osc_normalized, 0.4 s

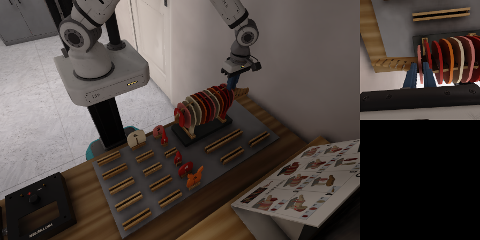R 426 444 974, 0 -1 -100, -2 -100 1, 12. Base. Camera 853 -107 1495, -55 38 -74, 55 84 3

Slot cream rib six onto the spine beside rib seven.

[-0.053, -0.291, 0.242, 0.067, 0.061, -0.274, 0.78, 0.000, 0.000, 0.000]
